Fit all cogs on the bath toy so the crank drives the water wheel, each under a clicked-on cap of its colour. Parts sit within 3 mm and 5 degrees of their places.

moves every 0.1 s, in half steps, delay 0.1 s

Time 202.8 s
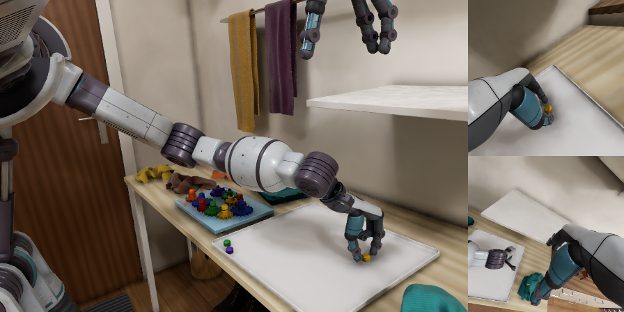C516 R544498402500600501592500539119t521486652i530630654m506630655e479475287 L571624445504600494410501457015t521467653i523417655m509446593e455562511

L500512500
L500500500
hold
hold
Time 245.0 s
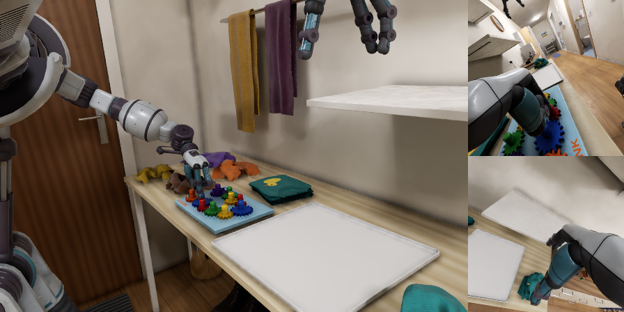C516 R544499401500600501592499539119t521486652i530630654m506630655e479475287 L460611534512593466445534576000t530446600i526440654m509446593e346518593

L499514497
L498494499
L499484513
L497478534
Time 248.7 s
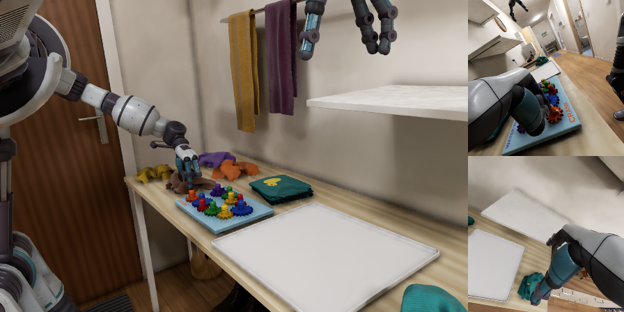C516 R544499401500600501592500539119t521486652i530630654m506630655e479475287 L448611558511594466445534576000t530446600i526442653m509446593e337511593

L499516497
L500494496i500498500
L502478494
L503460499
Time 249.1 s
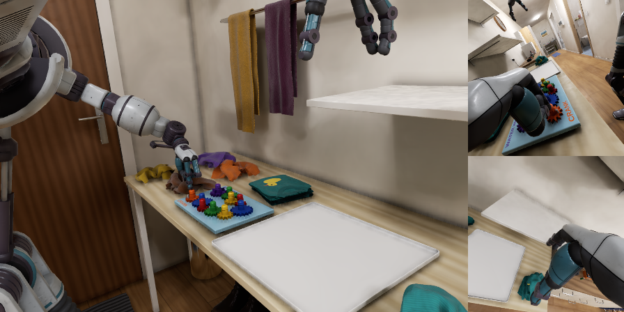C516 R544499402500600500592500539119t521486652i530630654m506630655e479475287 L447611558510594467445533576000t530446600i526441653m509446593e337510593

L498436506
L496422517
L497420541
L497434564
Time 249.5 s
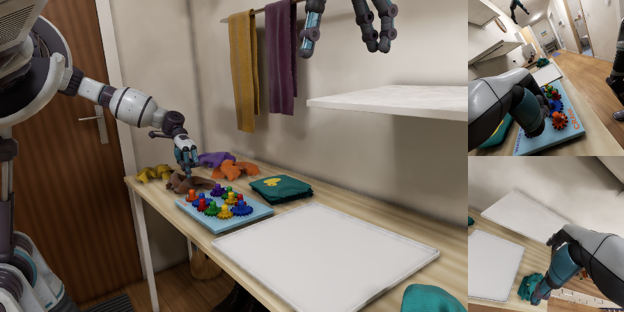C516 R544498401500600501592499539119t521486652i530630654m506630655e479475287 L447599560511594468445532577000t530446600i526441653m509446593e333504593

L497450586
L496462595
L496470592
L495478578
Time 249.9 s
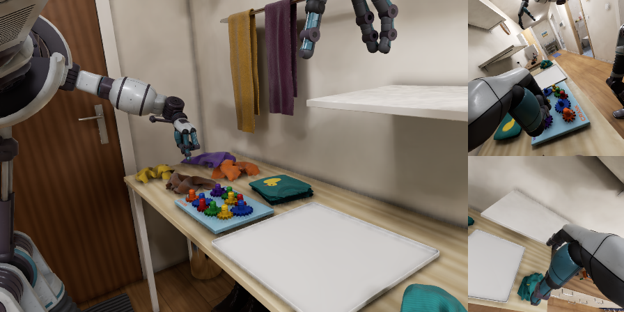C516 R544498402500600501592499539119t521486652i530630654m506630655e479475287 L447587575511594468445533577000t530446600i526441653m509446593e331501593

L497486553
L498494532
L499498513
L500502504
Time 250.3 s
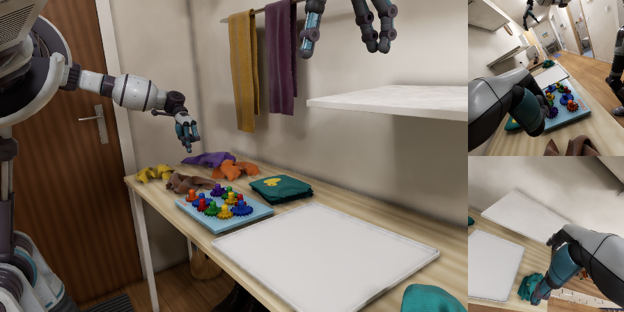C516 R544498402500600501592499539119t521486652i530630654m506630655e479475287 L446584588511594467445533577000t530446600i526441653m509446593e333501593

hold
L500502500
hold
Lt500498506i499488503m499500505
Lt497509535i498471505m498495525
Lt494538552i498445503m497467551
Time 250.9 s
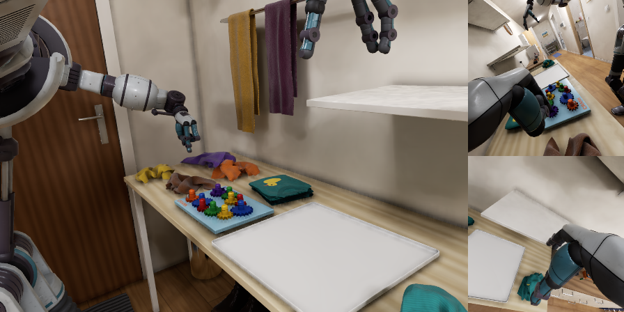C516 R544498402500600501592499539119t521486652i530630654m506630655e479475287 L446584588510594468445533577000t530446601i526439654m508446594e333501593

Lt492561541i500447499m498437552
Lt496553517i502460495m499440531
Lt498531500i503481496m500464508
Lt500512498i505487497m500482500
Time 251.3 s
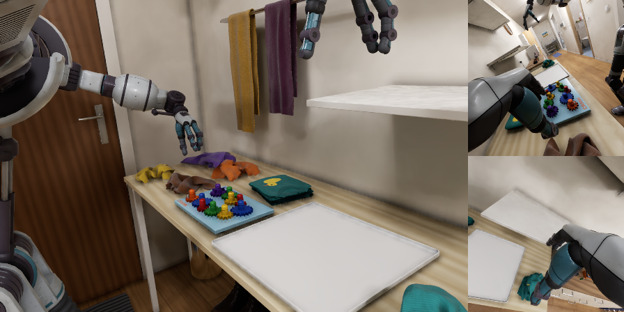C516 R544498402500600501592499539119t521486652i530630654m506630655e479475287 L446584588510594468445533577094t522501654i525383657m506389655e333501593

Lt500506498m500489499
hold
Lm500497500
hold
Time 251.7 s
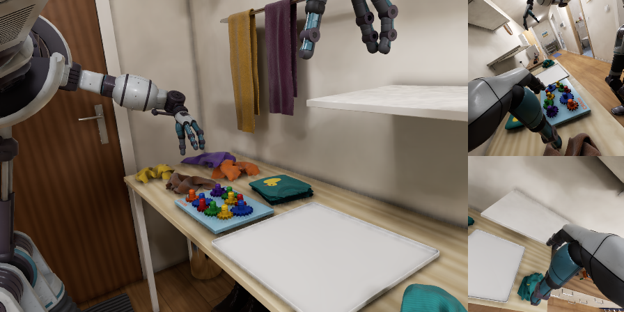C516 R544498402500600501592500539119t521486652i530630654m506630655e479475287 L446584588510594468445533577119t522514652i530372654m506371654e333501593

hold
hold
hold
hold
